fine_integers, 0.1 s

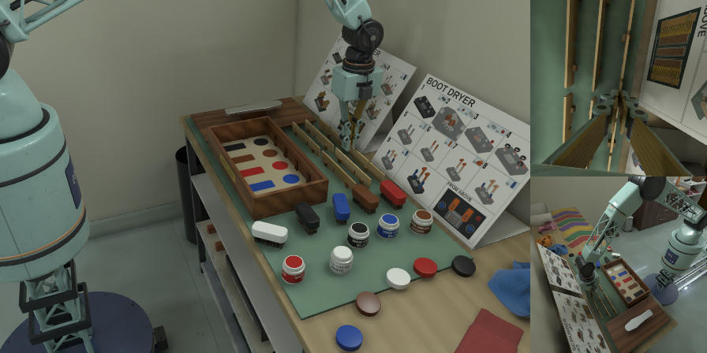R 930 -34 845, 0 0 -100, 100 0 0, 3. Base. Camera 229 -1028 1525, 32 76 -56, 92 -39 0
93041,-3412,84535,22254,22166,31,276,0,0,0

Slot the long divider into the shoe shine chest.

92012,-3409,87273,22356,22053,41,0,-8,5,1
